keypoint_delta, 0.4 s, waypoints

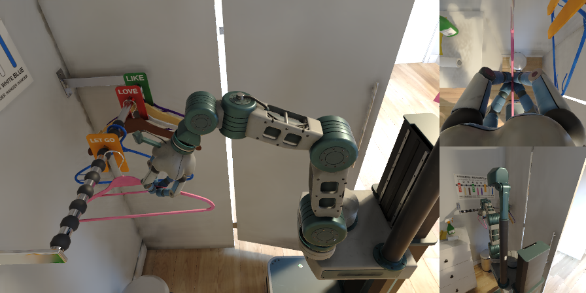R -205 549 514, -54 84 1, 61 38 70, 6, tips 0 -13 156, 12 0 157, 0 11 157, -13 0 156. Base. Camera 1767, -5 64 77, 100 8 0

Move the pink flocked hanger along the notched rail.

R491504499502501506495496498t500515491i476500484m500475484r524500485 B500500500
